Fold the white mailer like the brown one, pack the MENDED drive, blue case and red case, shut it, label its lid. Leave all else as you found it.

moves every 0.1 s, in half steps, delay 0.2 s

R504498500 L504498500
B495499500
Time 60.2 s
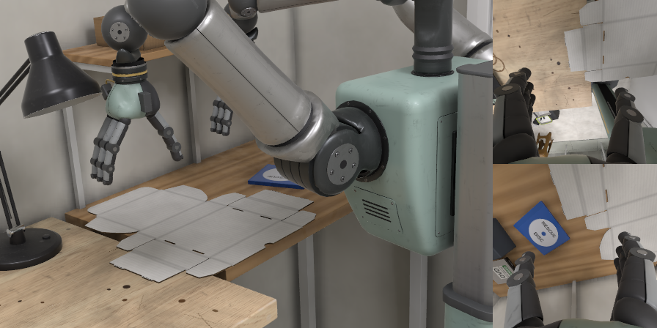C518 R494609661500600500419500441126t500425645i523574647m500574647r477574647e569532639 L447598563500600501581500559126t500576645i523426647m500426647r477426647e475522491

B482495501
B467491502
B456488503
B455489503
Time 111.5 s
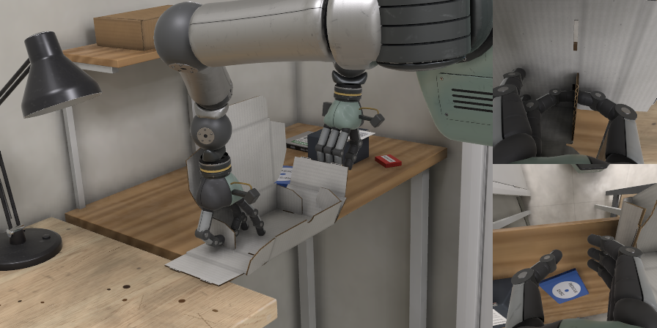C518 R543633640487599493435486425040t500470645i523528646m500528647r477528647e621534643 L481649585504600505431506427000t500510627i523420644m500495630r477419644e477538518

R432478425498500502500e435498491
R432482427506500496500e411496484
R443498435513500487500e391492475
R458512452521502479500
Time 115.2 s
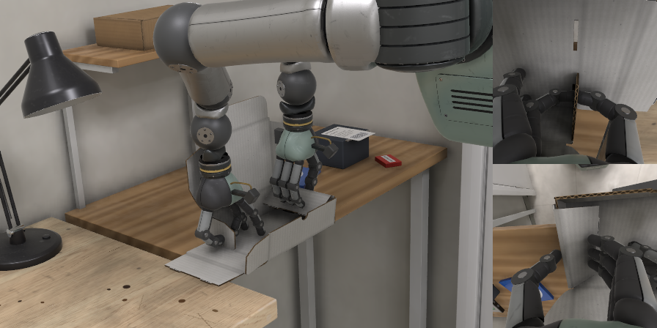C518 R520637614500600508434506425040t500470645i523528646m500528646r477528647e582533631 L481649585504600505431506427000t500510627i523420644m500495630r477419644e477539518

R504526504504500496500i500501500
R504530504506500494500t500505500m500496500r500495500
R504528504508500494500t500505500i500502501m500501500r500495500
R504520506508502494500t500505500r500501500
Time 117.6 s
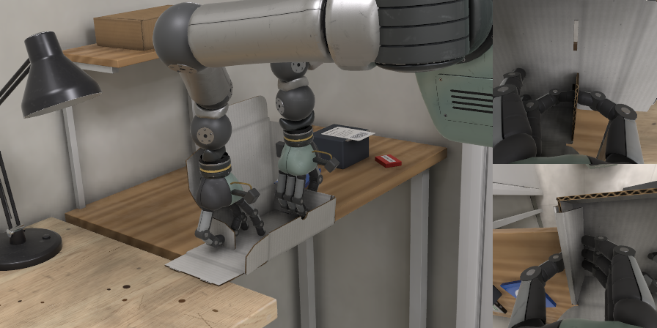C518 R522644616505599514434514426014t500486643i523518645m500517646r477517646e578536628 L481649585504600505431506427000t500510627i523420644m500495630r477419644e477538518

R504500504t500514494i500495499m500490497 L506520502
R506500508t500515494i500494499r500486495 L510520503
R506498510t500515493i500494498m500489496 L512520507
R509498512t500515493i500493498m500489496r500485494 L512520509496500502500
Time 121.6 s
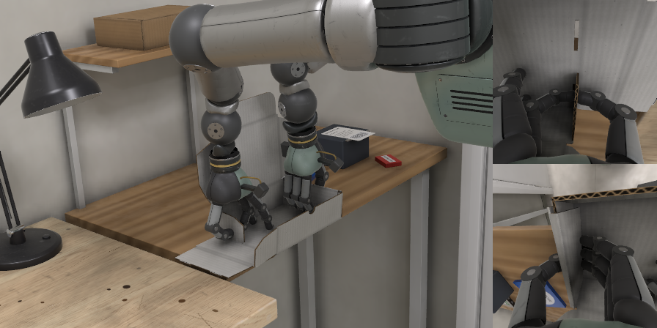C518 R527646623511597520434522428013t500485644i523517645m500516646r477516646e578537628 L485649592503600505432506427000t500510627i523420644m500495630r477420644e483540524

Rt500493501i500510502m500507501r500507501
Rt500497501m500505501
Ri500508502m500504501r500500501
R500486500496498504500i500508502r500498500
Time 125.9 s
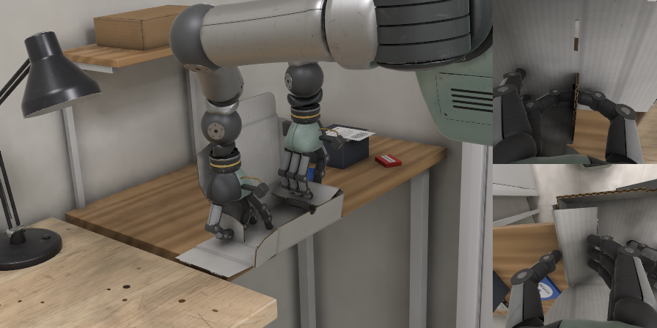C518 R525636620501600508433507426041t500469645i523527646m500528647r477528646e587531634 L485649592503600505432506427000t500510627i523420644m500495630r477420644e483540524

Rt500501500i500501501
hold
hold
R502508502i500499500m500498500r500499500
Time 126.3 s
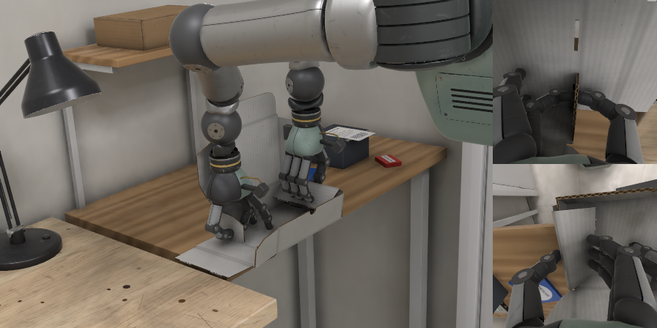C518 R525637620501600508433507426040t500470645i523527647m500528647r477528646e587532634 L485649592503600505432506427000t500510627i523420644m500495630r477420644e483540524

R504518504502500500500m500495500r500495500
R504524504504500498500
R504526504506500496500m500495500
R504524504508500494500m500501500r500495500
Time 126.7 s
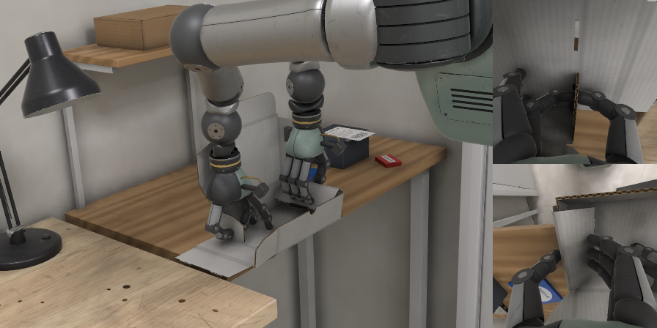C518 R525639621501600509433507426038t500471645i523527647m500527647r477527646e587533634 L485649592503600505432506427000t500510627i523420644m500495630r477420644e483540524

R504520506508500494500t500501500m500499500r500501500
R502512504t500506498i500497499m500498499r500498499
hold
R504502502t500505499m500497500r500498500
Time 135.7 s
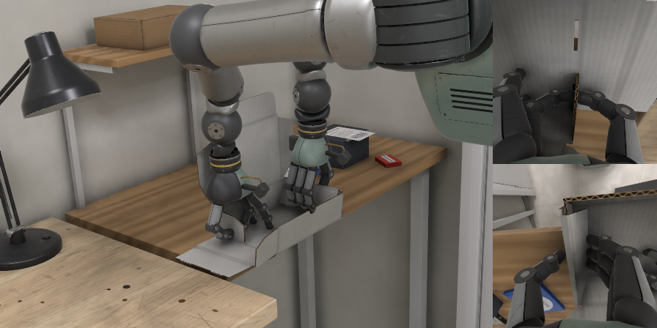C518 R527644623498600506433503426031t500477644i523526647m500525647r477524647e591536635 L485649592504600505432506427000t500510627i523420644m500495630r477419644e483540524

Ri500495499m500494499
Rt500503499m500494498
Rt500503499i500494499m500493498r500494499
Rt500505499i500492499m500491498r500492499
Rt500505499i500492498m500491498r500491498
Rt500506499i500491498m500490498r500491498
Rt500506498i500491498m500490498r500491498
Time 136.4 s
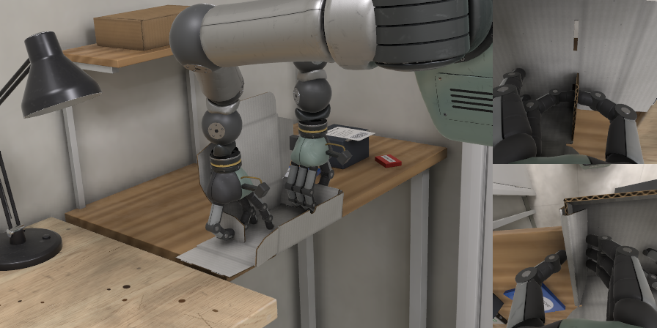C518 R528644623498600506433503426026t500480643i523525647m500524647r477524647e591536636 L485649593503600505432506427000t500510627i523419644m500495630r477419643e483540524

Rt500506498i500491498m500489498r500490498
Rt500506498i500490498r500490498
Rt500507498m500489497r500489497
Rt500508497i500490497m500488496r500489497
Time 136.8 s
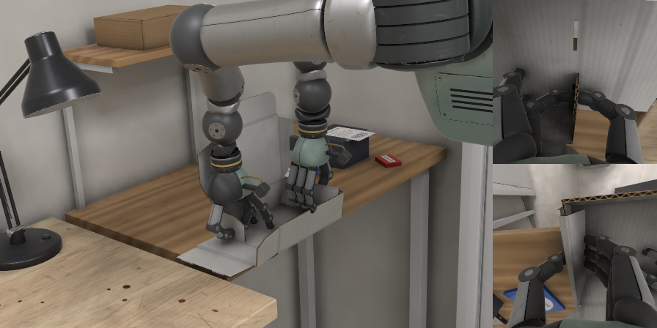C518 R527644623498600506433503426018t500485642i523521647m500521647r477521647e591536635 L485649593503600505432506427000t500510627i523419643m500495630r477419643e483540525

Rt500509497i500490497
Rr500489497
Rt500510496i500489496m500488496r500488496
Rm500487496
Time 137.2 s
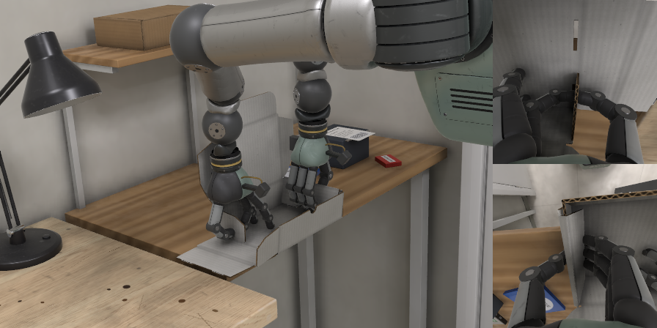C518 R528644623498600506433503426016t500486642i523520647m500520647r477519647e591536636 L485649593503600505432506427000t500510627i523419643m500495630r477419643e483540525

Rt500511496
Rt500511495i500488496r500487495
Rt500512494m500486495
Rt500512494r500486495
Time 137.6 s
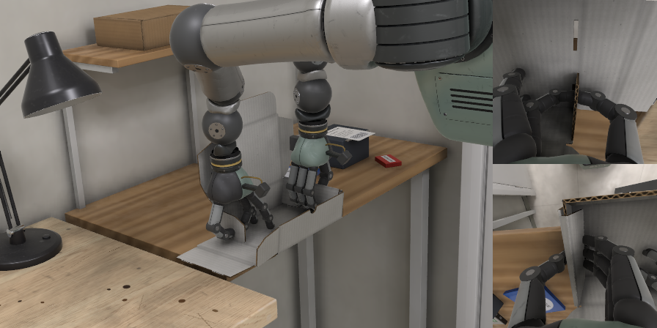C518 R528645623498600506433503426015t500487642i523519646m500519647r477519647e591536636 L485649593503600505432506427000t500510627i523419643m500495630r477419643e483540525

Rt500513494i500488496m500485495
Rt500513494i500487496r500486495
Rt500514494r500485495
R506496506t500515493
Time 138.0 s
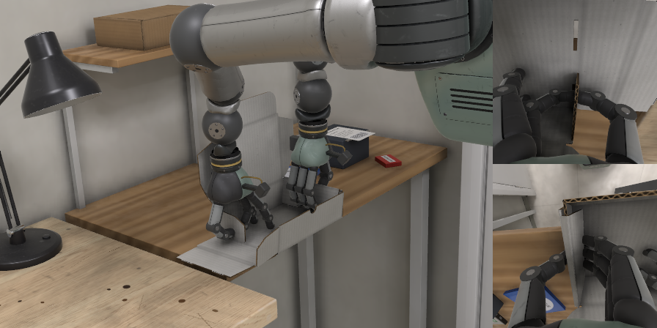C518 R528645623498600506433503426014t500487642i523519646m500519647r477518647e591536636 L485649593503600505432506427000t500510627i523419643m500495630r477419643e483540524

Rt500516492i500486495m500484494
R508498508
Rt500516492r500484494
Rt500516491i500485494m500483493r500483493
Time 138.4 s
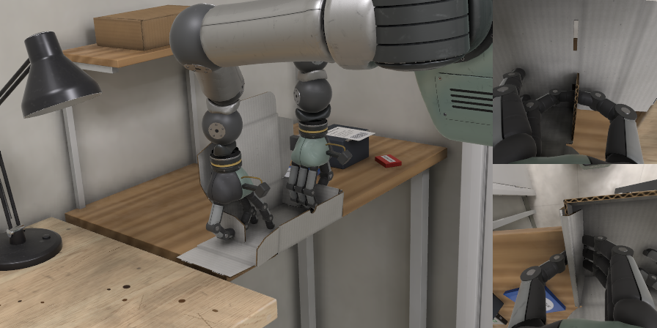C518 R528645623498600506433503426013t500488642i523519647m500518647r477518647e591536636 L485649593504600505432506427000t500510627i523419643m500495630r477419643e483540524

R506496506
hold
hold
hold
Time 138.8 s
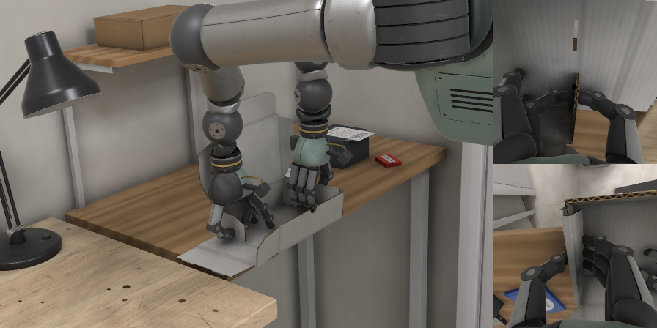C518 R528645624498600506433503426012t500489641i523518646m500518647r477518647e592536636 L486649593504600505432506427000t500510627i523419643m500495630r477419643e483540525

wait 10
Rt500515493m500482493
hold
R506496506498500502500
R506496506492500508500
R508496506487500513500
R508496506485498513500
R506494506485498513500
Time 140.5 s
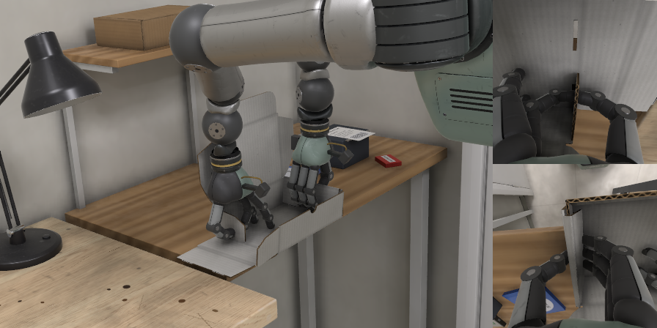C518 R528645624496600503433499425012t500489641i523518646m500518647r477518647e594536637 L486649593504600505432506427000t500510627i523419643m500495630r477419643e483540525

R504494506485498515500
R504494506489498513500e530498508
R504494504
hold
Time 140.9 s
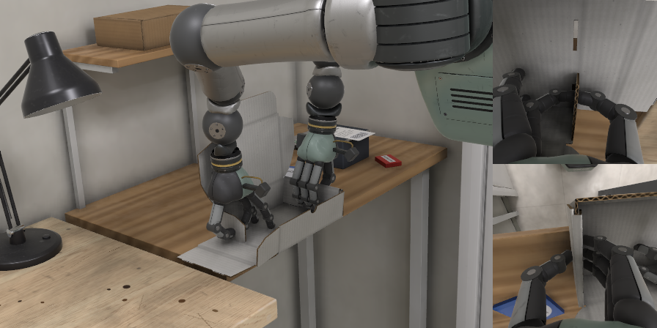C518 R528644624486599492435484425010t500490641i523518646m500518647r477517647e604538640 L486649593504600505432506427000t500510627i523419643m500495630r477419643e483540524

Rt500513494i500484494r500483493
hold
hold
R502496502t500508497i500488496m500486494r500487495
R502500502t500503500i500491497m500488496r500489496
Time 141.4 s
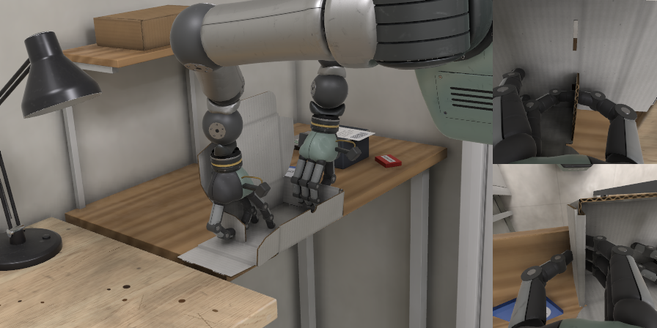C518 R529644624483598489436481425010t500490641i523518646m500517647r477517647e606537640 L486649593504600505432506427000t500510627i523419643m500495630r477419643e483540525

R502504502t500500501i500492497m500490496r500491497
R502508502t500499501i500493497m500491496r500492497
R504514502t500498501i500494498m500492497r500493497
R504516504t500498501i500496499m500494498r500495498
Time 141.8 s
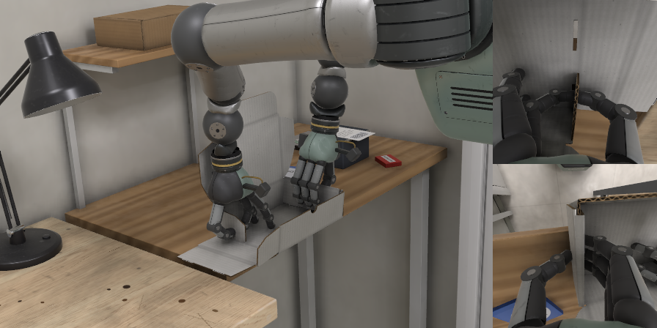C518 R528645624483598489436481425012t500488642i523518646m500517647r477517646e605538640 L486649593503600505432506427000t500510627i523419643m500494630r477419643e483540525

Ri500498500m500496499r500497499
R506514504i500499500r500498500
Rm500497499
hold
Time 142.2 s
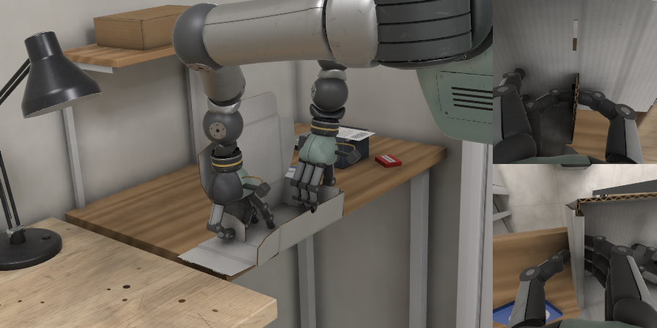C518 R528646624483598489436480425014t500485643i523517646m500516646r477516646e605539640 L486649593503600505432506427000t500510627i523419643m500494630r477419643e483540525

Rt500503499i500496499m500495499r500496499
R506502506t500511495i500491497m500490497r500491497
R506500506t500520490i500487495m500485495r500486495
R506498506i500486495r500485494
R506496506t500518491i500485495m500483494r500484494
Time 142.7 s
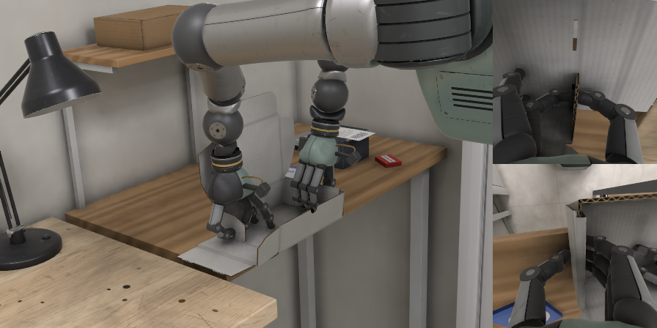C518 R528647624483598489436480425013t500486643i523518646m500517646r477517646e605539640 L486649593503600505432506427000t500510627i523419643m500494630r477419643e483540525

R504494504t500516492
Ri500488496m500485495r500486495
hold
hold
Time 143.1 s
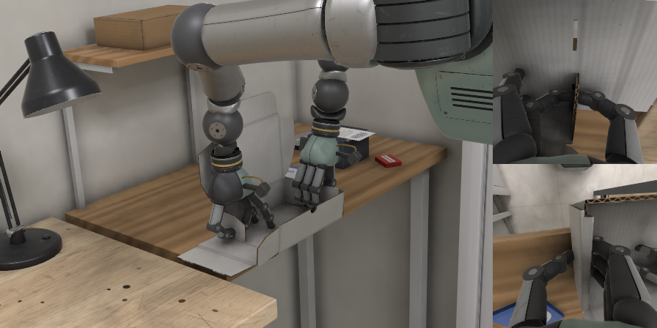C518 R529647625483598489436481425003t500492641i523513645m500513645r477512645e606539640 L486649593504600505431506427000t500510627i523419643m500494630r477419643e483540525

hold
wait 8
R502496502508502494500
R502498502515502485500
R500500500517502483500
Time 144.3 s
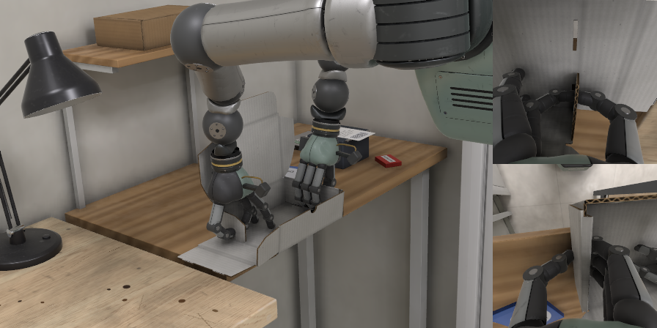C518 R529647625483598490436481425003t500491641i523513645m500512646r477512645e606539640 L486649593504600505431506427000t500510627i523419643m500494630r477419643e483540525

R500500500517502483500
R500502500519502483500
R500504500519502483500t500517490i500490496m500487494r500488495
R500506498519502483500
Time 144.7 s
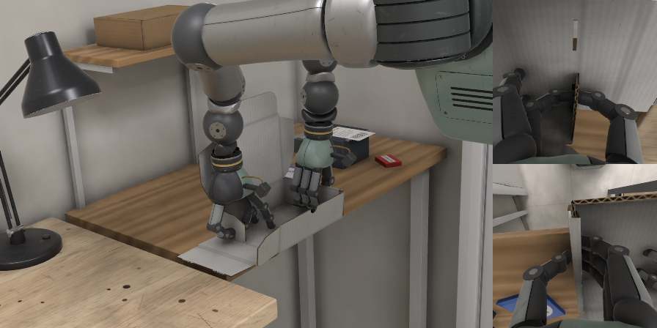C518 R529647624495600502434498425003t500490642i523512645m500512645r477511645e597538637 L486649593503600505431506427000t500510627i523419643m500494630r477419643e483540525

R500506500517502485500
R502506500511502489500
R502506502t500520489i500492498m500489496r500490497
R502506502502500498500
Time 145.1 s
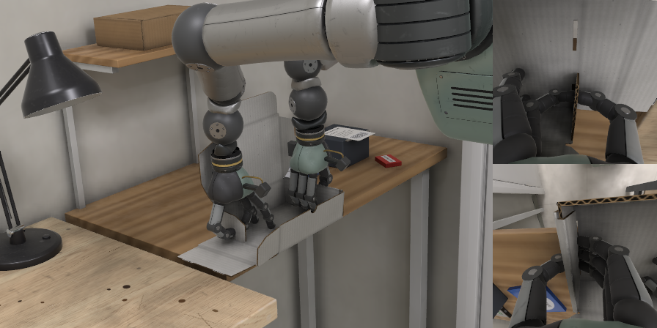C518 R528647624505599514434514426004t500489642i523511644m500510644r477510644e585537633 L486649593503600505431506427000t500510627i523419643m500494630r477419643e483540525

hold
Rt500517491i500495499m500491497r500492497
Rt500512494i500498500m500494498r500495498
Rt500508496i500500501m500496499r500497499
R502504502t500505498i500502502m500498500r500498500
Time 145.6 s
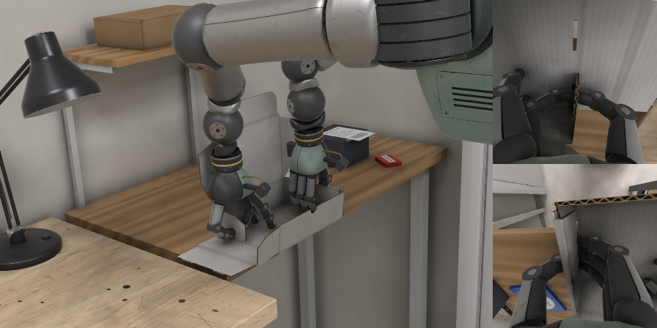C518 R528647624506599515434515426005t500488643i523511644m500511645r477510645e584538632 L486649593503600505432506427000t500510627i523419643m500494630r477419643e483540525

Rt500504498r500499500
Rt500502499i500503502m500498500
Rt500502499m500499500r500499500
Ri500504502
R502504500t500502499r500500501
hold
Rt500501499i500505502m500499500
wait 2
R500504500t500501500i500502502
R500502500t500500501i500499500m500499500r500499500
R500500498t500499500i500501500m500501500r500501500
R500498500
R500498500t500499500i500502500m500502500r500502500
Rt500498500i500502500m500502500r500502500
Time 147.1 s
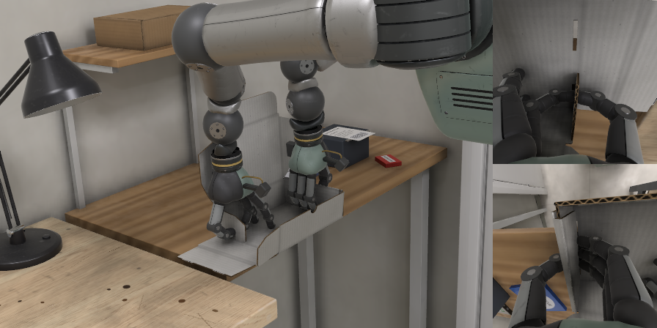C518 R528647624506599515434515426008t500486643i523512645m500512646r477512646e583537631 L486649593503600505432506427000t500510627i523419643m500494630r477419643e483540525

R500496498t500497500i500504500m500504500r500504500
Rm500504500
Ri500503500
hold
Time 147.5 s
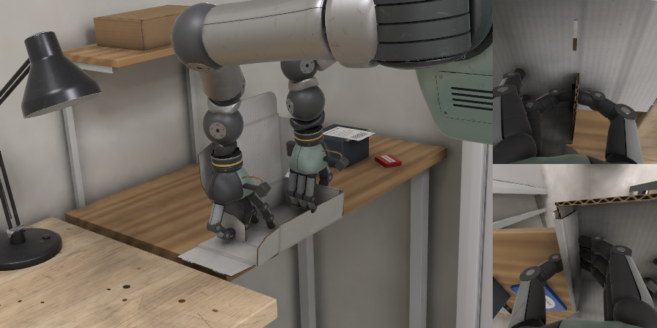C518 R528646624506599515434515426013t500485643i523515645m500515646r477515646e584537632 L486649593503600505432506427000t500510627i523419643m500494630r477419643e483540525

Rm500499500
hold
Ri500499500
Ri500498500
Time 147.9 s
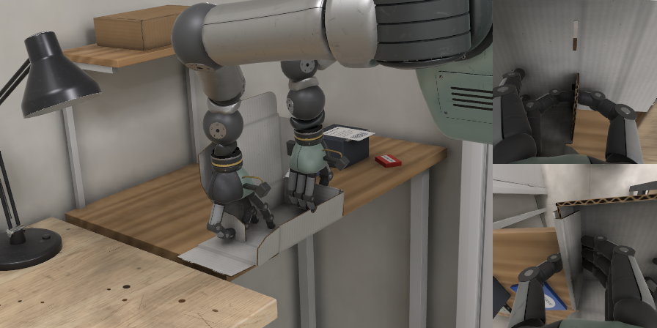C518 R528646624506599515434515426017t500483643i523518645m500518646r477518647e584537632 L486649593503600505432506427000t500510627i523419643m500494630r477419643e483540525

R500500500498500500500
R508500496493498510500m500498499e531494516
R516500493485498521500
R522498491481498525500
R522498491481496525500
R519500489481496525500i500498499
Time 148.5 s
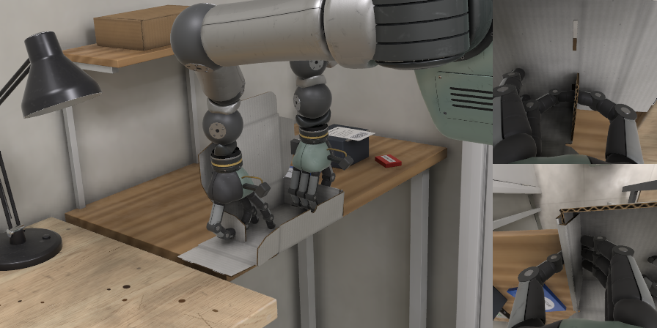C518 R529646623499600510434506425016t500483643i523517645m500517646r477518646e591536635 L486649593504600505431506427000t500510627i523419643m500494630r477419643e483540525

R520500491481498525500
R512500493489498517500i500497499
hold
R500498498
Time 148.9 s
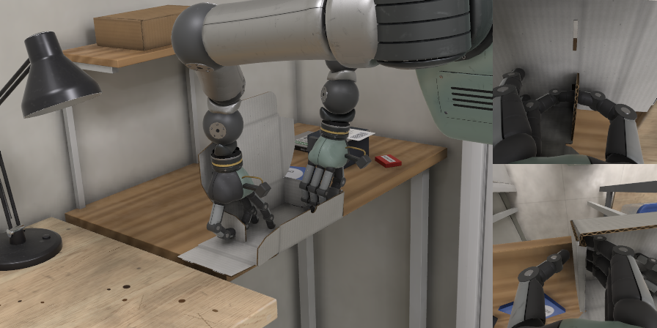C518 R533646621481598496436484425016t500483643i523517645m500517645r477518646e610538641 L486649593503600505432506427000t500510627i523419643m500494630r477419643e483540525

Rm500498500
Rt500498502i500502501m500502501r500499500
Rt500501502i500503502r500495500
hold
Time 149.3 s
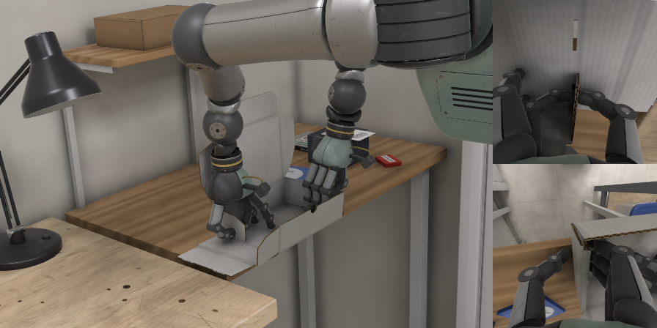C518 R534646621478597494437481425016t500483643i523517645m500517645r477518646e612539641 L486649593503600505432506427000t500510627i523419643m500494630r477419643e483540525

Rt500504501i500502501r500501500
Rt500505500i500501500m500501500r500501499
Rt500505500
Rt500505500
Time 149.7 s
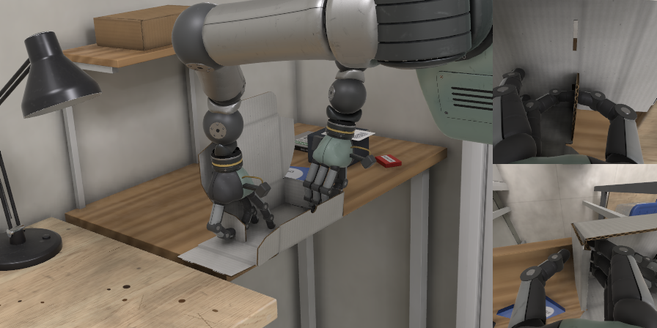C518 R534646621478597494437481425017t500483645i523520647m500519646r477517647e613538641 L486649593503600505432506427000t500510627i523419643m500494630r477419643e483540525

Rt500505500
Rt500505500r500499500
Rt500505500
Rt500505497i500497499m500497499r500497499
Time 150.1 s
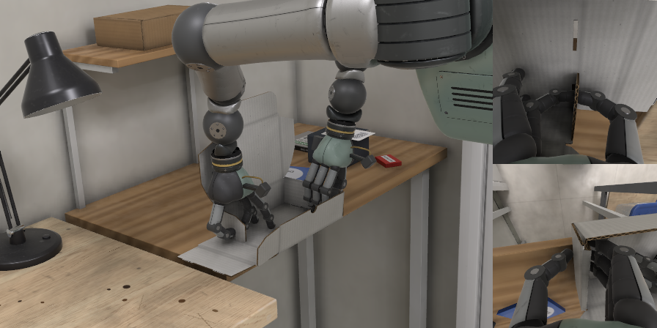C518 R534646621478597494437481425014t500489645i523521647m500520646r477519647e613538641 L486649593503600505432506427000t500510627i523419643m500494630r477419643e483540525

Rt500515492i500491497m500491497r500490497
Rt500523485i500485495m500485495r500485494
R498498498t500524484i500486495m500486495r500485494
Rt500523485i500488496m500487496r500486495
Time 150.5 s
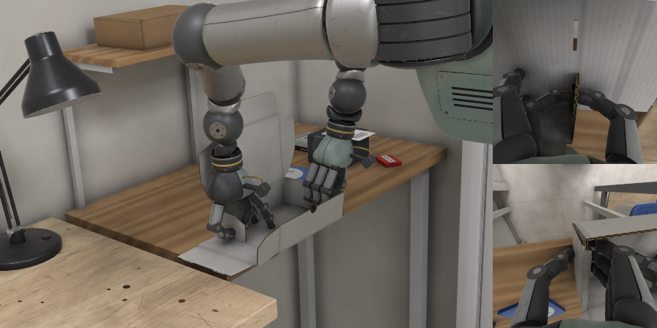C518 R534646621478597494437481425008t500493644i523519646m500518646r477518646e613539641 L486649593503600505432506427000t500510627i523419643m500494630r477419643e483540525

hold
R498496498
hold
hold
hold
R500496498
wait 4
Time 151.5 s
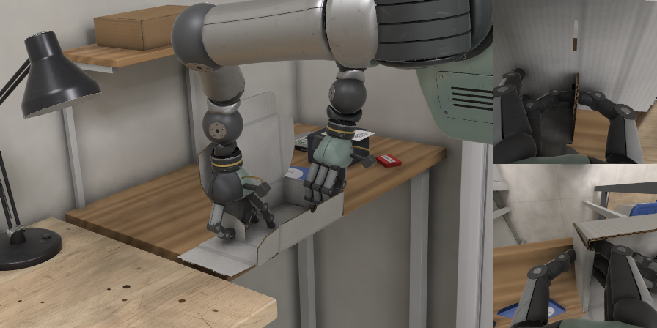C518 R534646621478597494437481425003t500495643i523516645m500516646r477515646e613538641 L486649593504600505432506427000t500510627i523419643m500495630r477419643e483540524

hold
hold
hold
Rt500522487m500487495
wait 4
R498494498
hold
hold
hold
Lt500492496i500502501m500514492r500502501
Lt500499500i500500501m500501500r500500501
Lt500501500i500501500m500500501r500501500
Li500501500m500499500r500501500
